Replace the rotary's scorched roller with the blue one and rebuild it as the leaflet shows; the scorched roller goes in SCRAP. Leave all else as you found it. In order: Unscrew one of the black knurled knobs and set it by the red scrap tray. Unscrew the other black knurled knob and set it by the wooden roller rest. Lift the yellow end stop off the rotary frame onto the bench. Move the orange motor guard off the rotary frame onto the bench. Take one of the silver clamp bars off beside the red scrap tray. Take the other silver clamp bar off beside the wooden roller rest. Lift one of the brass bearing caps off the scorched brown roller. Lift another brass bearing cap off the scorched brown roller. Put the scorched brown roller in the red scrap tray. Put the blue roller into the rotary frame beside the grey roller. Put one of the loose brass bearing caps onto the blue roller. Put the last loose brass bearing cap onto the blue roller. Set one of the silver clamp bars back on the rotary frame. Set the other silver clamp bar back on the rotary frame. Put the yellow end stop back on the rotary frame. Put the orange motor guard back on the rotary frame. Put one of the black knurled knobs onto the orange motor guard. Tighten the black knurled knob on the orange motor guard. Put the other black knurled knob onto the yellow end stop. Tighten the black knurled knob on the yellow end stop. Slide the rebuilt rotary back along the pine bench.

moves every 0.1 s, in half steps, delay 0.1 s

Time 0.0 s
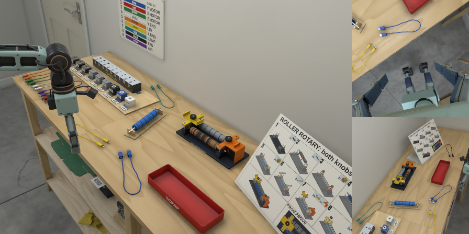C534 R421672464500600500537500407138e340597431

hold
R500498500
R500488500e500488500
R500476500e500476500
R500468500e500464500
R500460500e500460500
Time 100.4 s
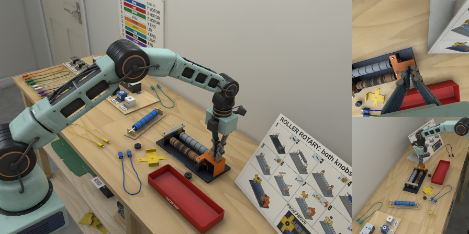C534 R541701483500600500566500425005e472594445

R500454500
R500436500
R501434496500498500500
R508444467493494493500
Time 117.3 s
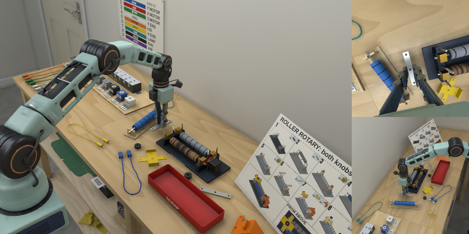C534 R487713548500600500566500425017e447608478

hold
hold
hold
hold
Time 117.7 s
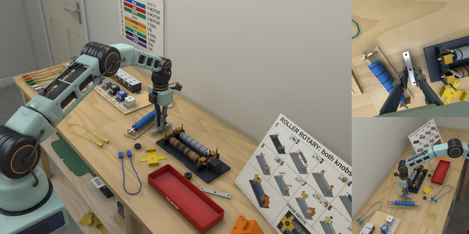C534 R487715548500600501566501425017e447609479

R501512498
R501522498
R500520500
R500512500
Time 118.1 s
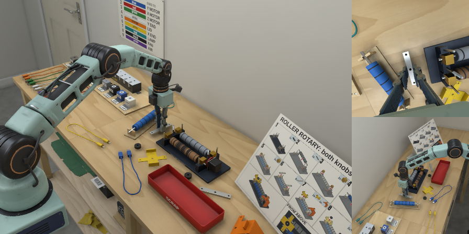C534 R487718548499600501566501425017e447610479

hold
R500502500
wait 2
R500502500500500500512
hold
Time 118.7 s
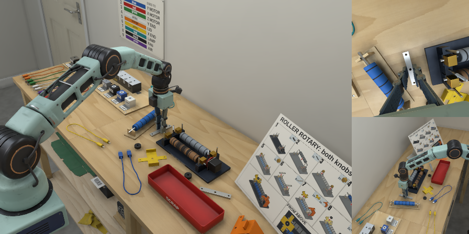C534 R487719548500600501566501425017e447611479

hold
hold
hold
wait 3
R500484500
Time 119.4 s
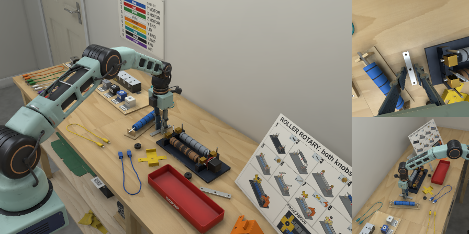C534 R487719548499600501566501425029e447611479

R501466498500500500496
R506440485
R511424466
R518416447
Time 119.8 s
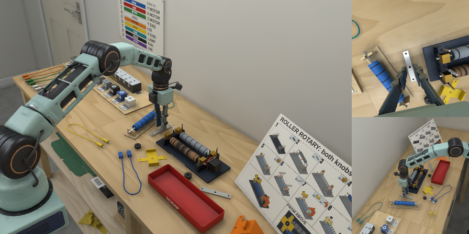C534 R488712547500600501566501425025e447606477

R522422430
R526432421
R526448421
R519490440
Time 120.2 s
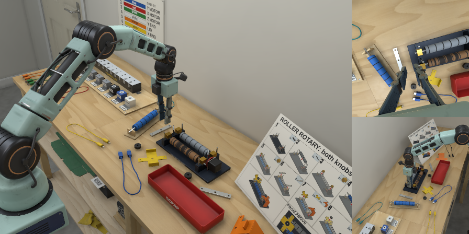C534 R492695533500600502566501425025e447588467

R511526466
R505536486
R502522497
R500508500
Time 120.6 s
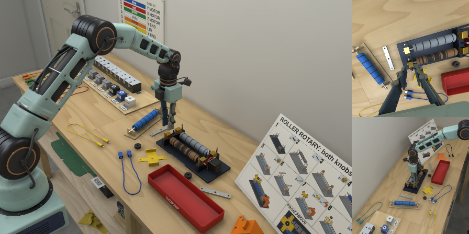C534 R495697524499600501566501425025e449584463

R500504500
hold
hold
hold
